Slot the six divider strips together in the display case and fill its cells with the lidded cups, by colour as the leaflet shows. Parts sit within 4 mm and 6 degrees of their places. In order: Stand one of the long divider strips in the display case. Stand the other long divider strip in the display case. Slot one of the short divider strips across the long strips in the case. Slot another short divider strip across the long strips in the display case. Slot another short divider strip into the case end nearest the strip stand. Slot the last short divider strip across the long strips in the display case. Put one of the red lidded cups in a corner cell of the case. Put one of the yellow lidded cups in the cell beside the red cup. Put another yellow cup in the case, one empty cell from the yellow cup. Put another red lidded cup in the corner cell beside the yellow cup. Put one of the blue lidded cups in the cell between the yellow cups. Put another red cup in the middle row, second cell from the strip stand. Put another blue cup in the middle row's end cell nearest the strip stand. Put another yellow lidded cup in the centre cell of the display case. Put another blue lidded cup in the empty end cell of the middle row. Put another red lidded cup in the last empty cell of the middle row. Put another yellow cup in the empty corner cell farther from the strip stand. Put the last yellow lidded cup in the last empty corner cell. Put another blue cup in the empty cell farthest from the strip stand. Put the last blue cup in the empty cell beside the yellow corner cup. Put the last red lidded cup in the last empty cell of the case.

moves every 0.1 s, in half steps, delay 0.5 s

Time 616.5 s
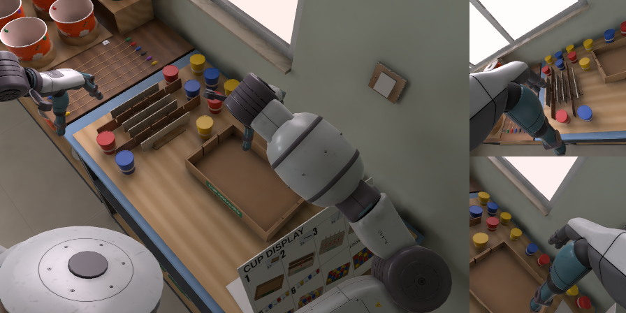C557 R523708411500600500549500587119t521486652i530630654m506630655e587688309 L403713423499600500452500412119t521514652i530370654m506370654e288697364

hold
R498494499e499514512 L500494500
R499478498e497532526 L499480498e498476493
R499460498e495538536 L499462498e497452487
R501446498e488532540 L499448498e497434481
R500448500501500498500e485518535 L501446498e496432483
R500454500e484508529 L500452500e498438485
R499462502e487500519 L499462502e499448489
R499466502e487500517 L499466502e499452489
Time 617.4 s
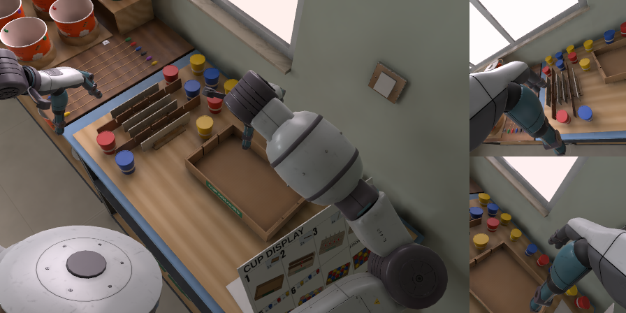C557 R523707411500600500549500587119t521486652i530630654m506630655e587691311 L403711423499600500452500412119t521514652i530370654m506370654e288695364

R501468502500500500500e487500517 L499466502e498456491
R500470500e487504519 L500466500e498456491
R500470500e482510522 L502468501e498456493
R501478502e481516524 L502476501e497458495
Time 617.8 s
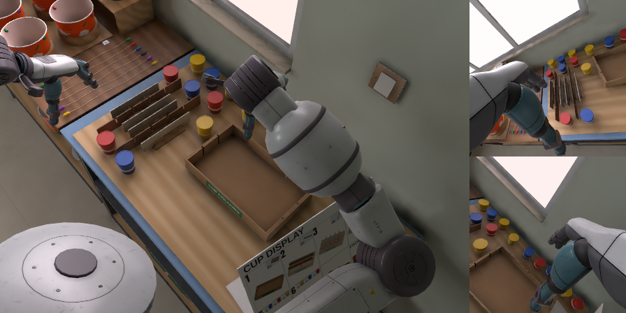C557 R523695411500600500549500587119t521486652i530630654m506630655e585695318 L403700422499600500452500412119t521514652i530370654m506370654e288681360

R501492502498500499500e482522522 L501490502e497476497
Re491516512
hold
hold
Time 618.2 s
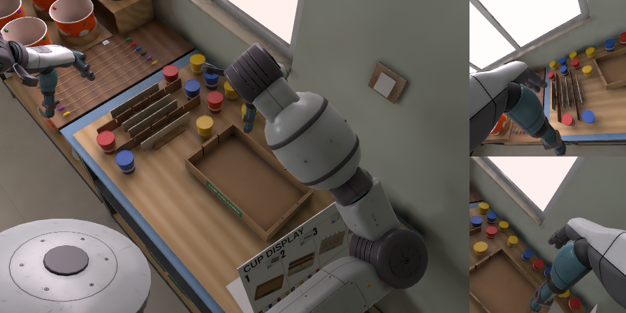C557 R523688411500600500549500587119t521486652i530630654m506630655e582695322 L403693423499600500452500412119t521514652i530370654m506370654e288671358

hold
hold
L500500500
R499500502 L499502502
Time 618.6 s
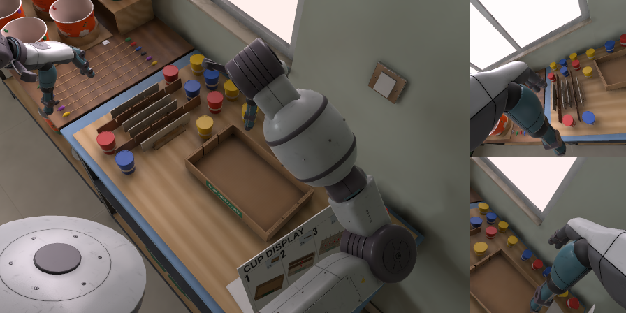C557 R523687411500600500549501587119t521486652i530630654m506630655e579699325 L403691423499600500452499412119t521514652i530370654m506370654e287666358

L497502505
L492500506501498498500
L490500508499498496500e494516498
L489500510
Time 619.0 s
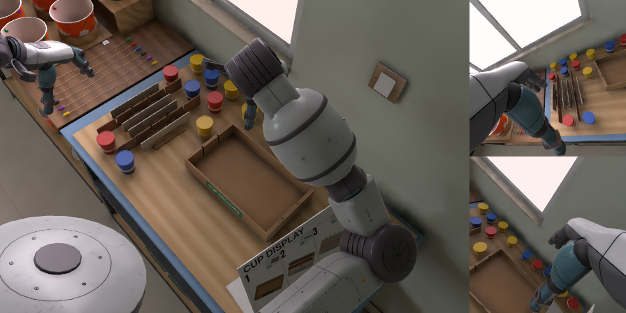C557 R523687411500600500549500587119t521486652i530630654m506630655e579699326 L403691423499600500452500412119t521514652i530370654m506370654e287666358

L488500513499500496500
L488504515499498496500e493526502
L485506517499498496500e494524500
L483506518499498496500e494526500
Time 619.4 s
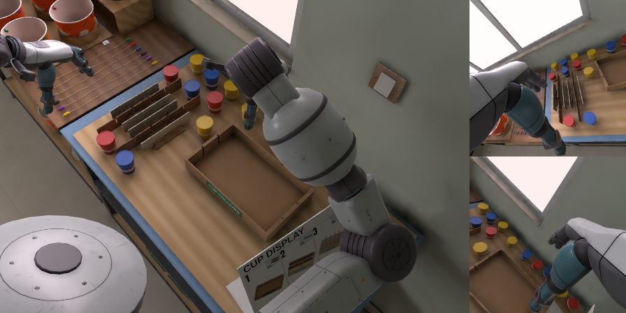C557 R523687411500600500549500587119t521486652i530630654m506630655e579699326 L403691424500600500452500412119t521514652i530370654m506370654e287667358

L484504521498500493500e496534507
L484506523498500493500e496536507
L486508523498500493500e497538510
L490512524e498540514
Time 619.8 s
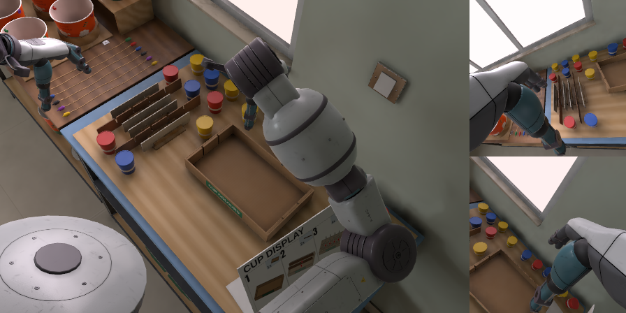C557 R523687411500600500549500587119t521486652i530630654m506630655e579699326 L400692426503600499453501412119t521514652i530370654m506370654e286672358

L492512525499500496500e500544516
L493514527498500493500e504542517
L497514528498502493500e503546519
L501514529498504493500e510542525
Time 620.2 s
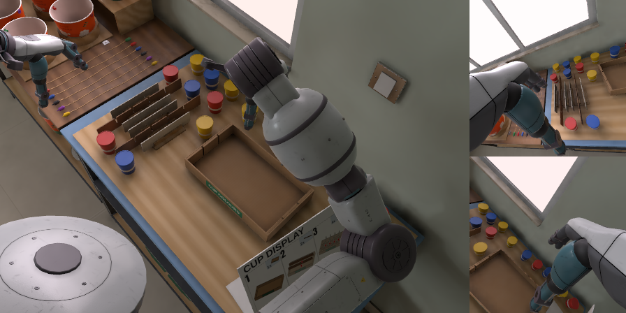C557 R523687411500600500549500587119t521486652i530630654m506630655e579699326 L397693431508600498453502412119t521514652i530370654m506370654e285678359

L507514529497504495500
L513516528497504495500
L517516529499506496500e520538534
Re502498499 L522514528499508496500e522532535
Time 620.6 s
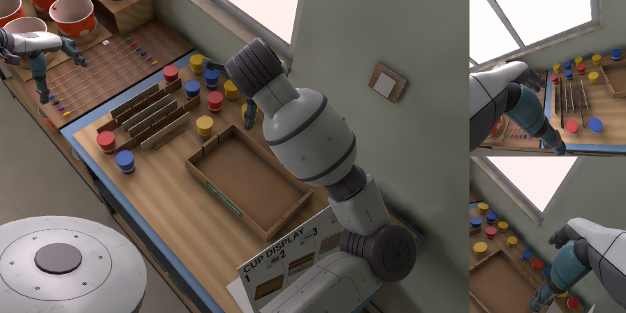C557 R523687411500600500549500587119t521486652i530630654m506630655e579699326 L396695436512599496453502412119t521514652i530370654m506370654e285687362

L526512527499508498500e523530539
L532510527501508498500e530526545
L536510528500510500500e532524545
L539508527500510500500e534518544
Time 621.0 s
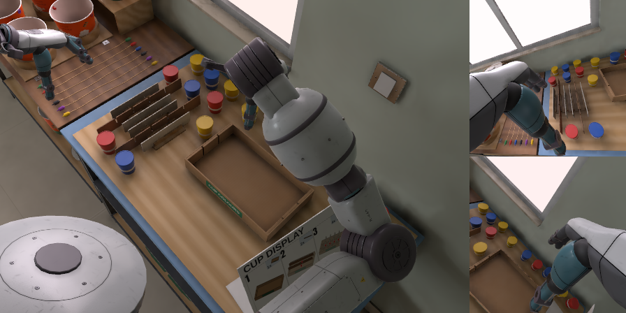C557 R523687411500600500549500587119t521486652i530630654m506630655e579699326 L398698441516599494451503413119t521514652i530370654m506370654e287696368

L542504523500510500500e536516544
L544502522502510501500e537510542
L544502520503510503500e537500541
L546498520503510503500e536496538
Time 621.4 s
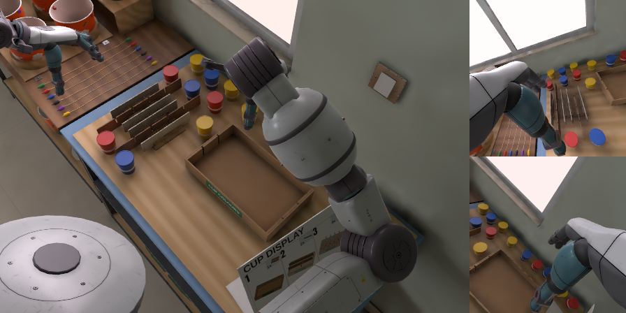C557 R523687411500600500549500587119t521486652i530630654m506630655e579698325 L403701447517598492446503416119t521514652i530370654m506370654e292702376

L547496516503510505500e538492539
L548494514503510505500e539494539
L546490514505510505500e540490537
L544492513505510505500e535486532
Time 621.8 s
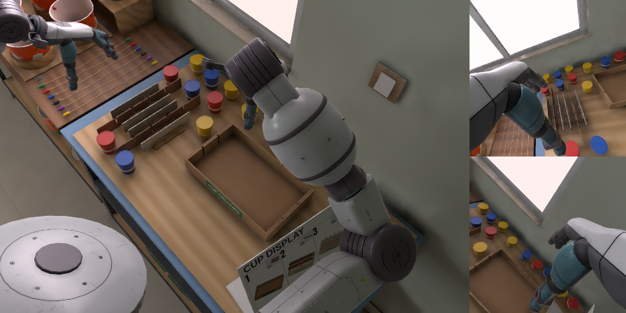C557 R523687411500600500549500587119t521486652i530630654m506630655e579699326 L411701452516598491440503420119t521514652i530370654m506370654e299706385

L543490511505508505500e536480530
L539490510505508505500e534480527
L537488508507508506500e533480525
L535488507507506506500e529480522
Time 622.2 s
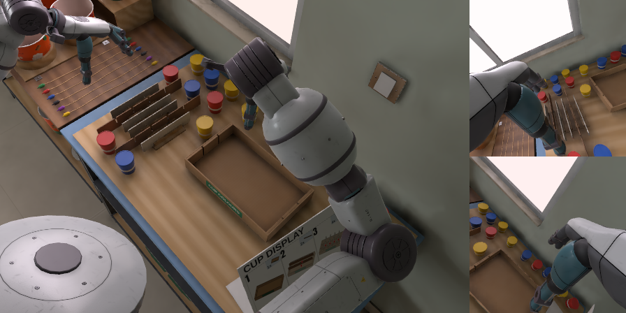C557 R523687411500600500549500587119t521486652i530630654m506630655e579698326 L419701455513599492435502424119t521514652i530370654m506370654e307704393

L531488506505506505500e528478520
L528488505505506505500e525478517
L524488504505504505500e521478514
L520490503505504505500e516482510
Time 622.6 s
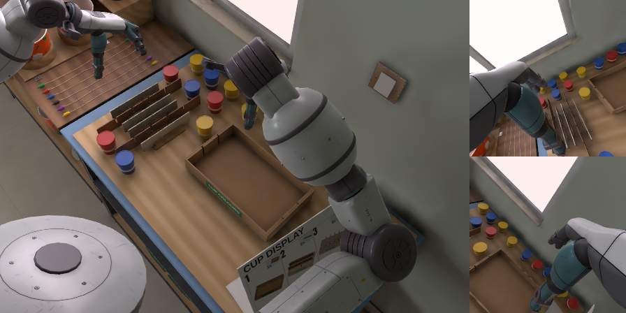C557 R523687411500600500549500587119t521486652i530630654m506630655e579698326 L429699457508600494429501429119t521514652i530370654m506370654e315701399

L517492505e513482507
L514494504503502503500
L510494503501502502500
L506496500501502502500
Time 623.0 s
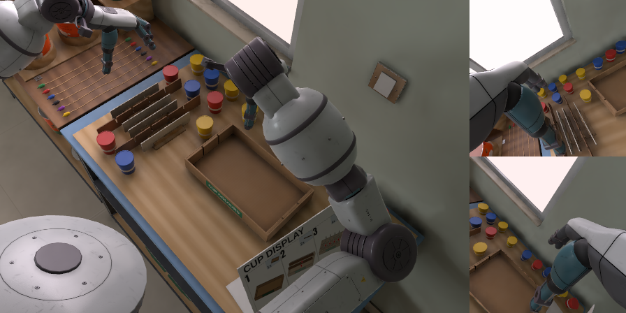C557 R523687411500600500549500587119t521486652i530630654m506630655e579698326 L435696459503600497426501432119t521514652i530370654m506370654e320697403

L504498501
L502500501
hold
hold
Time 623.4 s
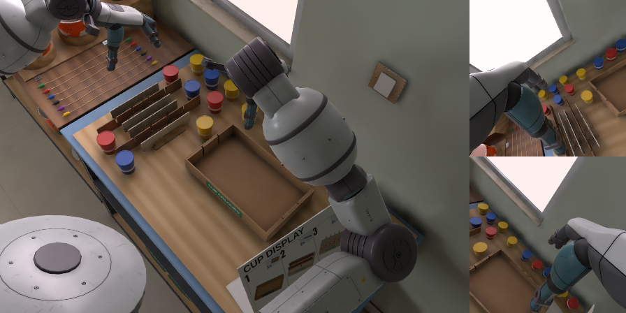C557 R523687411500600500549500587119t521486652i530630654m506630655e579698325 L438695460501600500425500434119t521514652i530370654m506370654e323693405

hold
Re510474484
Re518450470
Re523438458
R501498498e522436456
Re517434457 Le498500499
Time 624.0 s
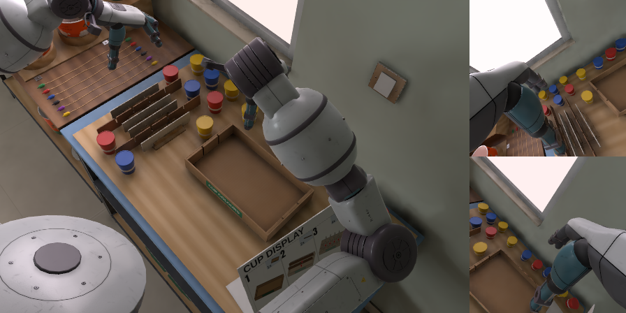C557 R523687411500600500549500587119t521486652i530630654m506630655e579698325 L439694460500600500425500434119t521514652i530370654m506370654e325693406

Re512436460
Re508436463 Le496496499
Re506436462
R500498500e504436462
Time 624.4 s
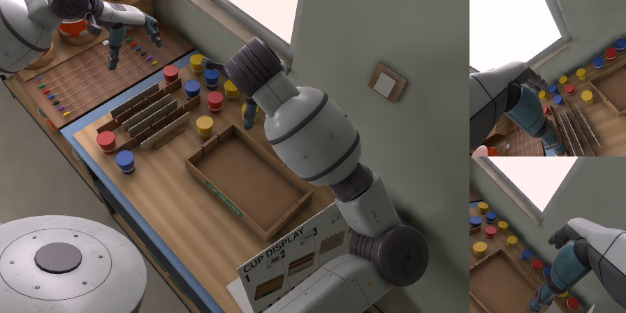C557 R523687412500600499549500587119t521486652i530630654m506630655e582691321 L439694460500600500425500434119t521514652i530370654m506370654e325693406

Re502438461
Re497438464
Re495436462
Re490436466
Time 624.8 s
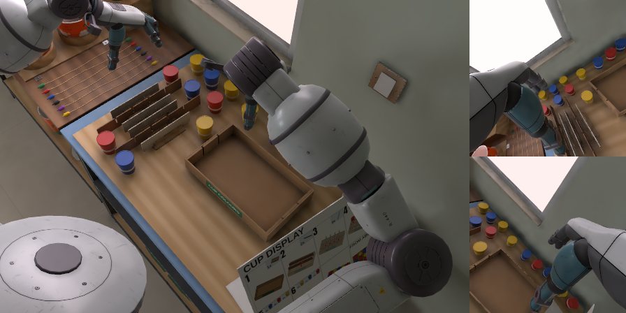C557 R523687411500600499549500587119t521486652i530630654m506630655e584678313 L439695460500600500425500434119t521514652i530370654m506370654e325693406

Re488438468
R498500499e486438467
Re481436468
Re479438470
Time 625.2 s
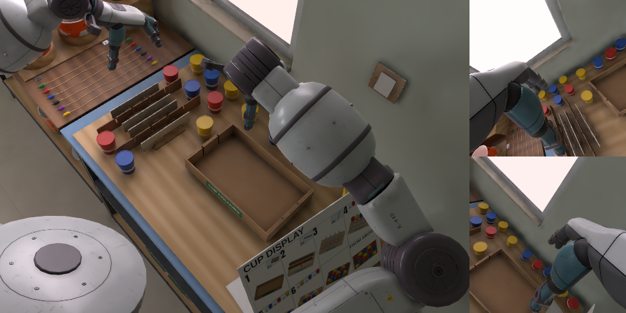C557 R523687411500600500549500587119t521486652i530630654m506630655e584665306 L439694460500600500425500434119t521514652i530370654m506370654e325692406

Re476440471
Re481454477
hold
hold
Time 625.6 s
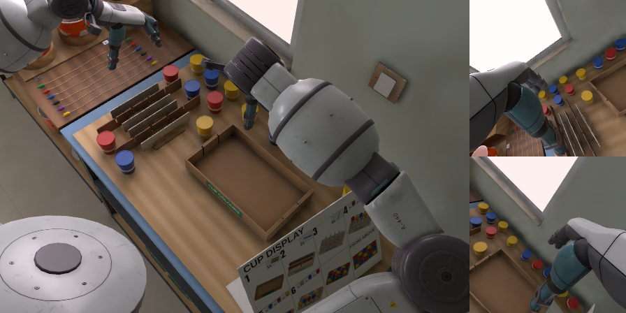C557 R523687411500600500549500587119t521486652i530630654m506630655e582652299 L439694460500600500425500434119t521514652i530370654m506370654e325692406

hold
hold
hold
hold
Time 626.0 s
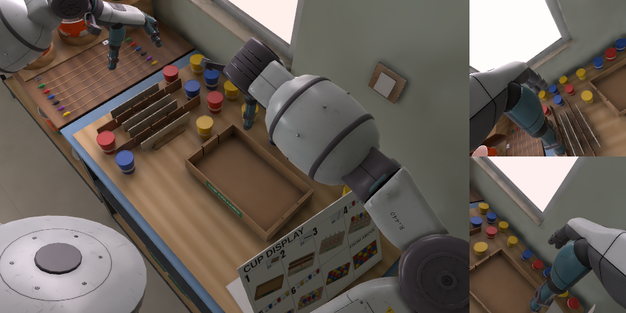C557 R523687411500600500549500587119t521486652i530630654m506630655e577640294 L439694460500600500425500434119t521514652i530370654m506370654e325692406

Li499500500m500506500
Li496500500m500535495
Li494500499m501565470
Li493500499m502561449
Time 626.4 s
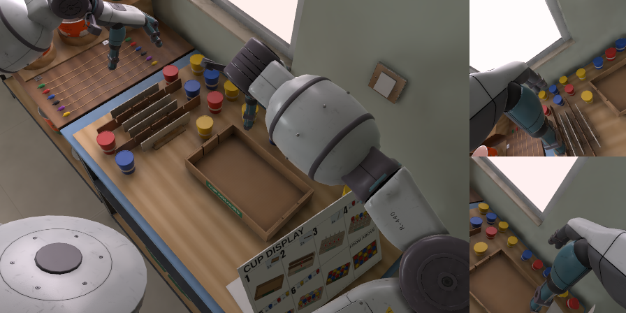C557 R523687412500600500549500587119t521486652i530630654m506630655e577640293 L439694460500600500425500434119t521514652i530370654m506370654e325692406

Lm503534449
Lm502510470
Lm501502489
Lm500501497
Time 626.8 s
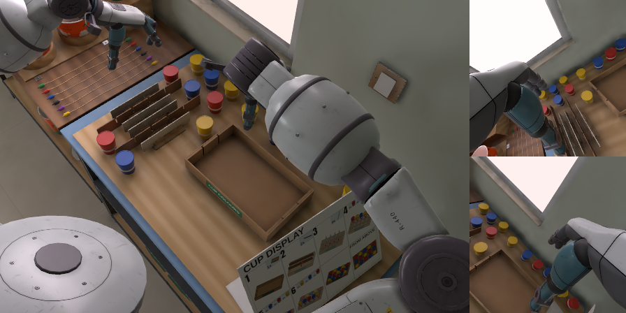C557 R523687411500600500549500587119t521486652i530630654m506630655e577640293 L439694460500600500425500434110t521514652i527371653m506396652e325692406

hold
Lm500500499
hold
hold
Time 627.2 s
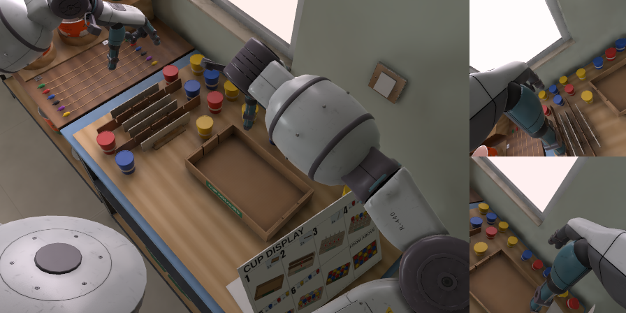C557 R523687411500600500549500587119t521486652i530630654m506630655e577640293 L439694460500600500425500434086t521514652i521370653m508445596e325692406

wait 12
R516488488500494500500e518518486 L510498511500508500500t500497501i500510502
R532478473500486500500e539544471 L518500519501518498500t500494501i500514502
R558478453500476500500e561580454 L522526520502528499500t500491501i500514501
R576490439499470502500e573610442 L517556513502536499500t500490500i500511500
R586494429499468502500e571620434 L508576508501540496500t500490500i500510500
R586498429500468500500e555596421 L503578505501540496500t500490500i500510500
R584498429498468499500e541570412 L499580504501538496500t500490500i500510500
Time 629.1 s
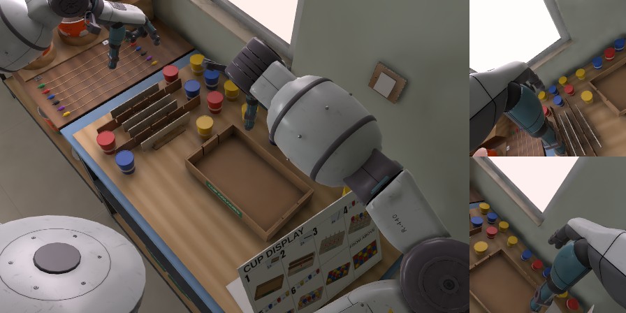C557 R524685410500600500546500589119t521486652i530630654m506630655e578641293 L439694461500600500423500437080t522512652i521377654m509445593e325692406

R583498428498468499500e530552407 L499578502501538496500t500489500i500511500
R584500429498468499500e524548407 L501578502501540496500t499489500i500511500
R586500431500468500500e517542411 L503578503501540496500t500489500i501511500
R586502431499468502500e511538416 L501580502499540498500t500489500i501510500
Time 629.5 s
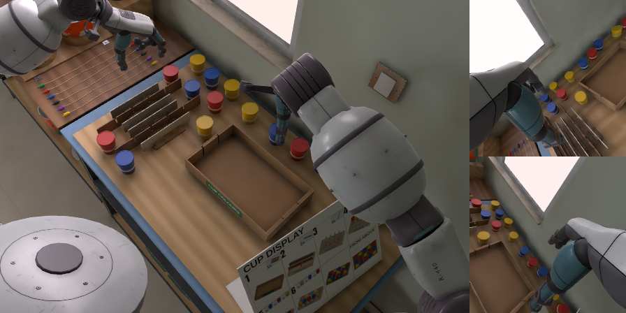C557 R539683398500600500528500596119t521486652i530630654m506630655e591660282 L443705463502600501409502458059t522499653i521393654m509445593e326697407

R584502431498468501500 L499580502499540498500t500490500i501511500
R582506430498468499500 L499578502499540498500t500490500i501511500
R580516432498468499500 L499578502499538498500t500490500i501510500
R571532442500470500500 L501580502499538498500t500490500i500504500
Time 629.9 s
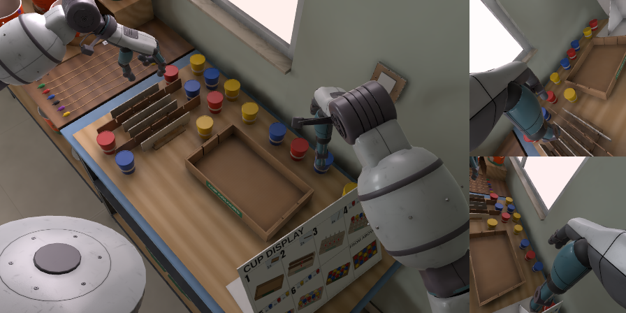C557 R555683384501600500505500600119t521486652i530630654m506630655e598672264 L443721464505600501401505484039t521486653i522407655m509446593e324704406

R557546455498474499500 L501580502501540498500t500489500i500503500
R536550472498480499500e498520467 L501580502501540498500t500500499e531528514
R518542486498484501500 L499576502499540498500t501498499i501506499m500500498e533524515
R503526497 L499572502499536498500t500498500i500501500m499500500
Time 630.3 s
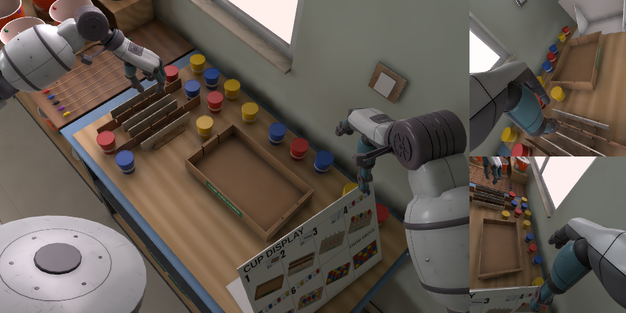C557 R572684370500600500483500599119t521486652i530630654m506630655e600680248 L443737464507600499401507512019t521473653i523420655m509446593e326711407

R500510500 L499564502498532499500m500500501
L500554500500524500500t500497501m500500501
L500540500500516500500t499500500
L500522500t500496499i500504499m500500498
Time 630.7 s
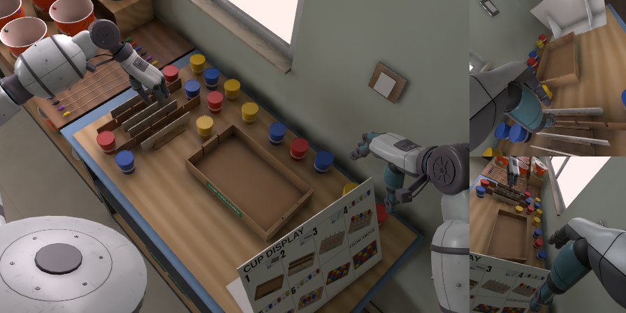C557 R582691361500600500468500595119t521486652i530630654m506630655e600687238 L443751464508600498407509535008t521464653i524424655m509446593e332718409

Lt500498500i500499500m500501500
Lt500497500i500501500m500501500
L500500500t500495499i500504499m500500497
Lt500499500i500499500m500499500
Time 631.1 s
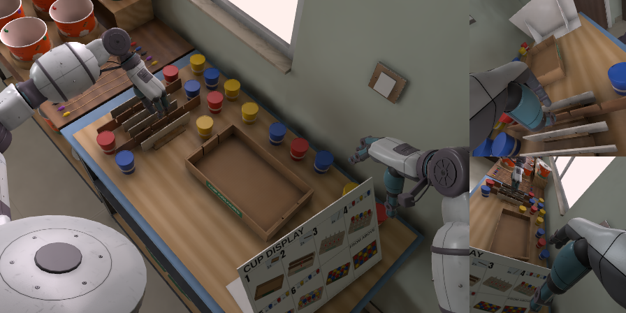C557 R583694361499600500464500593119t521486652i530630654m506630655e600688237 L443765465509599495418511556005t522461653i524426655m508446593e338723412

Rm500499500 Lt500501501
Ri497500500m500482500 Lt500502501
Ri494500500m500450485 Lt500501500m500500501
Ri493500499m502434457
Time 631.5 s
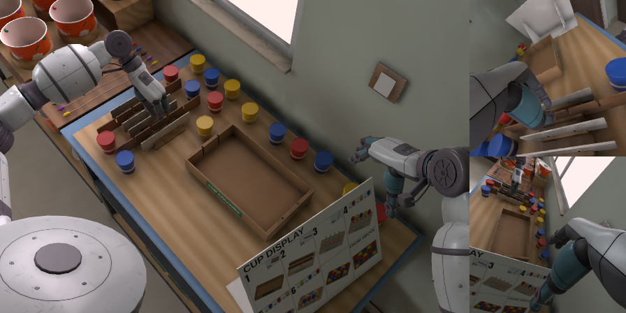C557 R583694361500600500464500593119t521486652i530630654m506630655e600688237 L443767464509599494419510558001t521458653i524427655m508446592e339724412

Rm503450443
Rm503478458
Ri499500500
Rm500499495
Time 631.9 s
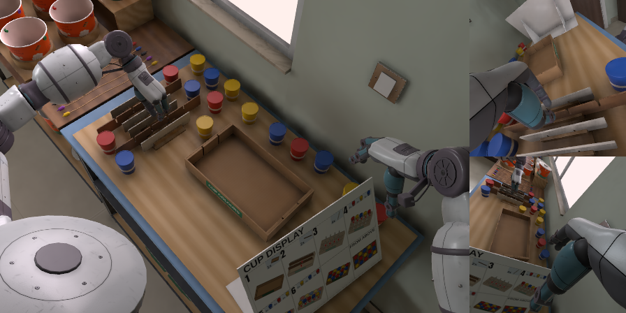C557 R583694361500600500464500593116t521486652i528629654m506617654e600688237 L443767465509599494419510558002t521458653i524426655m508445592e339724412

hold
hold
hold
hold
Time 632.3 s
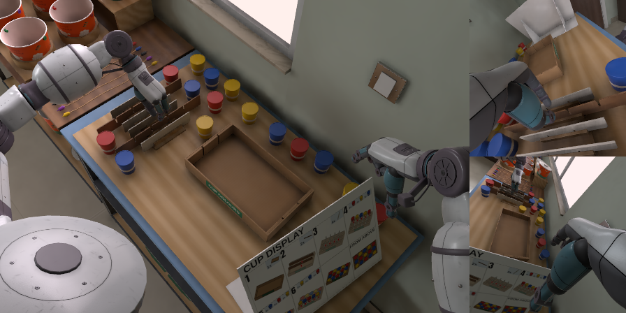C557 R583694361500600500464500593086t521486652i522630653m509555596e600688237 L443767465509599494419510558003t521459653i524426655m509445593e339724412

Rt500502501i500492502 L502512501500502500500
Rt500505501i500488502 L504526501
Rt500508501i500487501 L504536501
Rt500510501i500489500 L501536502
Rt500511501i500490500 L500530500e502504501
Ri500495500 L500524500
Ri500495500 L500510500500500500500
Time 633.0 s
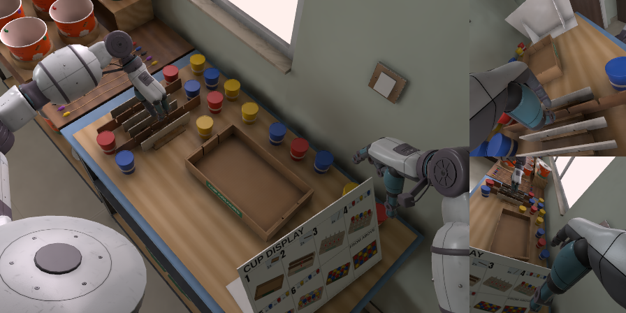C557 R583694361500600500464500593082t522487652i522624654m508555593e600688237 L443768465509599494419510558003t521459653i524426655m509445593e339725412

Rt500502498
Rt500506499 L500500500
Rt500509500
Rt500503500i500495500m500500499
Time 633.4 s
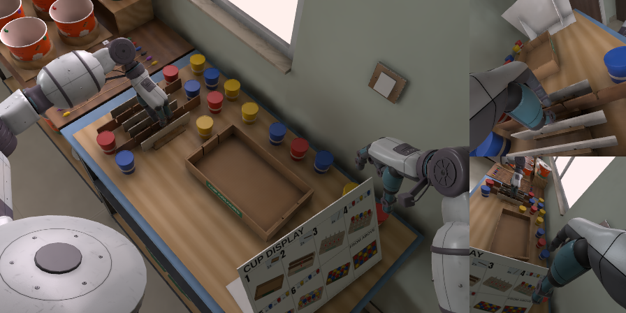C557 R583694361500600500464500593061t522501655i522609655m508555593e600688237 L444775465509599494419510558003t521459653i524426655m509445593e340727412

Ri500499500
Rt500502500 Lt500497500i500502500
Lt500495500i500503500
Li500503500
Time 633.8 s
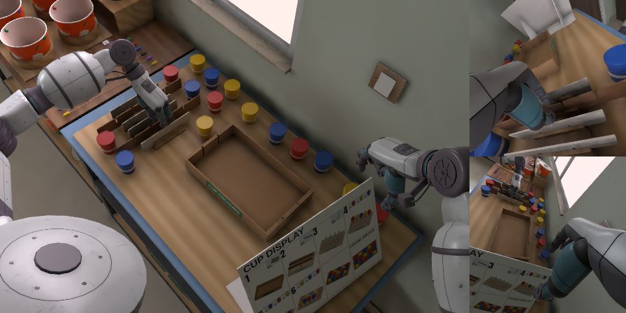C557 R583694361500600500464500593054t522506653i522606655m508555593e600687237 L444776465509599494419511558003t521459653i524426655m509445593e340727412

Lt500496500i500504500
Lt500496500
Lt500496500i501504500
Lt500496500i501504500
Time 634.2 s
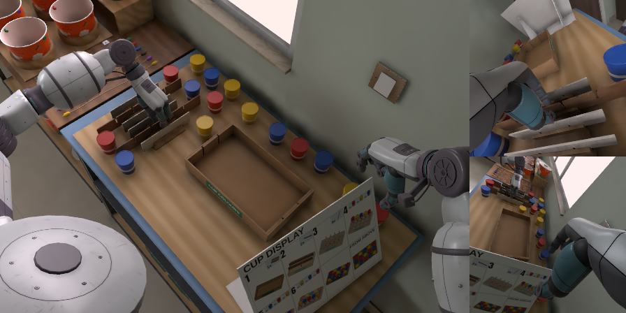C557 R583694361500600500464500593050t522509653i522604655m508555593e600687237 L444776465509599494419511558001t521457653i524427655m509445593e340727412

Lt500497499i500503499
Lt501490496i501510496m500500497
Lt502484493i503516493m500501496
L500486500t502483493i503517493m500500496
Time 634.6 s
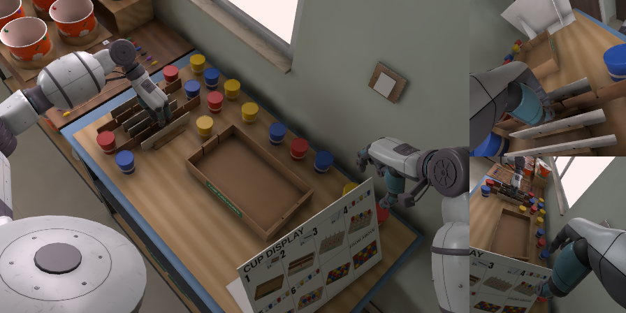C557 R583694361500600500464500593048t522511653i522604655m508555593e600687237 L444776465509599494419511558000t522452653i524430655m509445593e340727412

L500460500t502483494m500500496
L502430499500498500500m500500496
L505408497499494502500m500500496e497466505
L519410489501484502500m500500496e493464504
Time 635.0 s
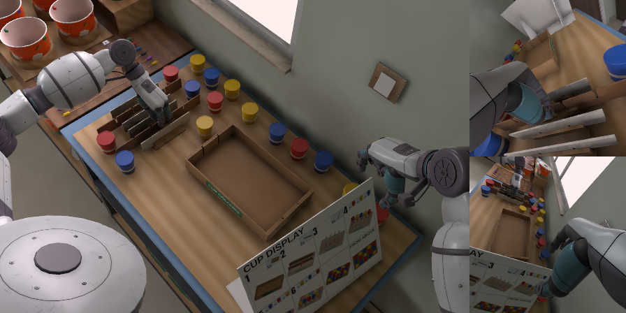C557 R583694361500600500464500593048t522511653i522604655m508555593e600687237 L444776465509599494419511558000t522450653i525432654m509445591e340727412

L543432476501472502500e486472498
L563464465501462502500m500500496e486484496
L570480462503458503500
L575490459503458503500
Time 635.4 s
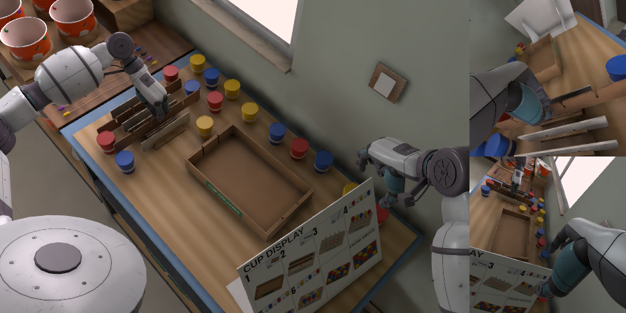C557 R583694361500600500464500593048t522511653i522604655m508555593e600687237 L444767465509599494419510557000t521450653i525433654m509446586e340725412

L575496457503460503500m500499498
L577500458503460503500
L576500460503460503500e520486511
L576502460501458502500
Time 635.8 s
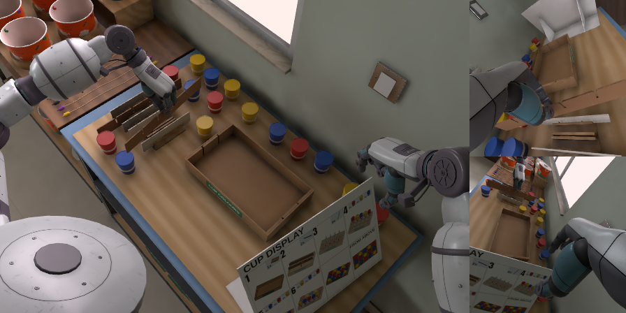C557 R583694361499600500464500593048t522511653i522604655m508555593e600688237 L453754460507600497409507540000t521450653i525433654m509445581e338719412

L576500460501458502500
L577502458501460504500
L577502458501460504500
L579502458501460504500e562490522
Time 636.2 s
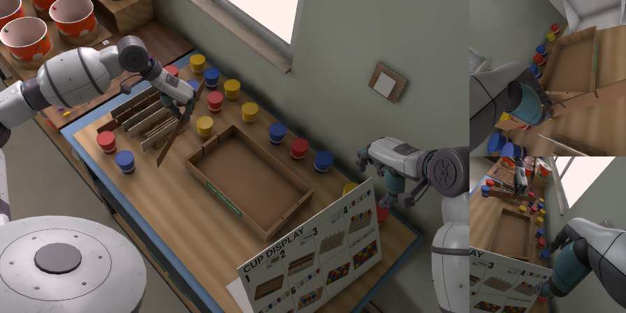C557 R583694361500600500464500593048t522511653i522604655m508555593e600687237 L468753452504600501401503513000t521450653i525433654m509444579e339718413

L578502460501458504500e573490523
L576498460501458504500e581490523
L576500460501460504500e585492522
L576500460501460504500
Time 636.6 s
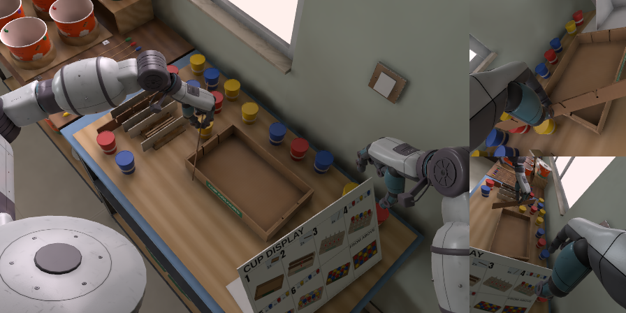C557 R583694361500600500464500593048t522511653i522604655m508555593e600688237 L483753444500600501401500485000t521450653i525433654m509444579e346716416

L576500460498460506500
L576502460498460506500
L576506462498460506500
L572508463499460504500e605492502
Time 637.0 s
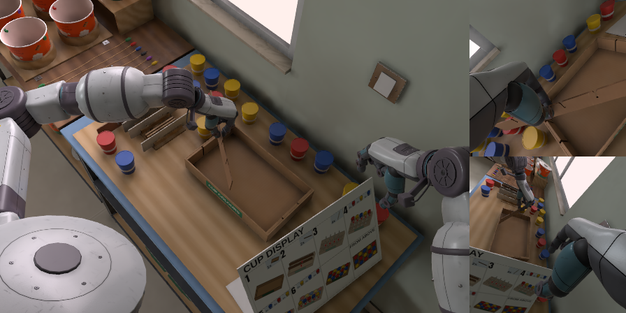C557 R583694361500600500464500593048t522511653i522604655m508555593e600687237 L498753436496600501410497457000t521450653i525433654m509444579e360714421

L564512467499464504500
L550518474499472504500
L531530483499480504500
L512528493
